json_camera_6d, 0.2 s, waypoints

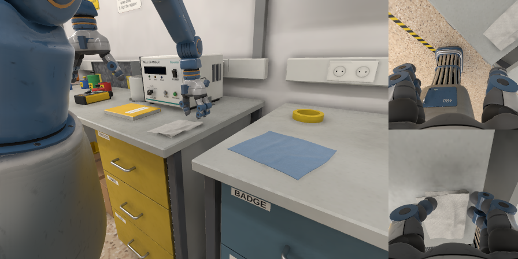R 1 -69 771, 7 94 32, 70 18 -69, 52, tips 0 -38 116, 15 36 118, -15 36 118. L -285 -155 598, 4 94 35, 100 -7 7, 115, tips 0 72 116, 15 -71 117, -15 -71 117. Camera 1135, -4 -94 -35
{"right": {"position": [0.001, -0.069, 0.771], "rotation": [0.710, -0.275, 0.648, 0.700, 0.183, -0.690], "gripper": 0.052, "thumb": [0.000, -0.038, 0.116], "index": [0.015, 0.036, 0.118], "middle": [-0.015, 0.036, 0.118]}, "left": {"position": [-0.285, -0.155, 0.598], "rotation": [-0.087, -0.345, 0.935, 0.995, -0.066, 0.068], "gripper": 0.115, "thumb": [0.000, 0.072, 0.116], "index": [0.015, -0.071, 0.117], "middle": [-0.015, -0.071, 0.117]}}

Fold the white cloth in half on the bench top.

{"right": {"position": [-0.007, -0.068, 0.778], "rotation": [0.697, -0.290, 0.656, 0.712, 0.178, -0.679], "gripper": 0.032, "thumb": [0.000, -0.025, 0.116], "index": [0.015, 0.024, 0.118], "middle": [-0.015, 0.024, 0.118]}, "left": {"position": [-0.285, -0.155, 0.598], "rotation": [-0.087, -0.345, 0.934, 0.995, -0.066, 0.068], "gripper": 0.115, "thumb": [0.000, 0.072, 0.116], "index": [0.015, -0.071, 0.117], "middle": [-0.015, -0.071, 0.117]}}
